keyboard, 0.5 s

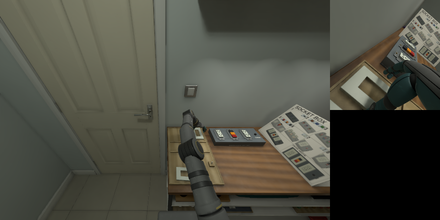R 262 630 627, 0 99 14, 100 0 -1, 77, tips 13 -6 105, 20 84 105, 5 84 106. Base. Camera 677, 0 57 82, 100 0 0

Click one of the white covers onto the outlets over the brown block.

> f5
